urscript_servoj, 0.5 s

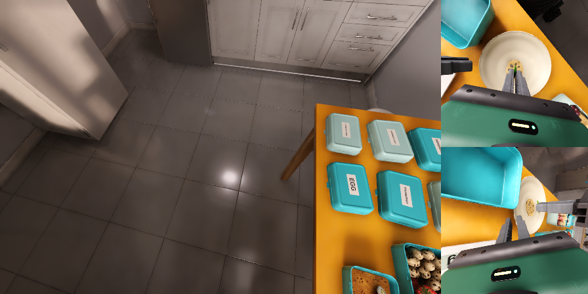R joints 18 94 70 84 -43 57 4, 394 137 43, -45 54 -71, -46 54 71, 15. L joints 5 31 -2 143 12 6 21, 316 228 51, 0 0 -100, -64 77 0, 7. Torso joints 669. Base. Camera -140 662 650, -23 42 -88, 91 41 -5
servoj([0.3058, 1.6342, 1.2235, 1.4615, -0.7507, 0.9910, 0.0654]) # right
rq_move(220) # right
servoj([0.0817, 0.5369, -0.0408, 2.5030, 0.2131, 0.1051, 0.3703]) # left
rq_move(239) # left
set_torso([0.669])
set_base([0.000, 0.000, 0.0000])

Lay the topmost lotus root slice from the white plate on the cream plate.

servoj([0.3063, 1.6337, 1.2234, 1.4627, -0.7508, 0.9905, 0.0660]) # right
servoj([0.1117, 0.6399, -0.0080, 2.4732, 0.2176, 0.0279, 0.3637]) # left
rq_move(255) # left
set_base([0.000, 0.000, 0.0001])
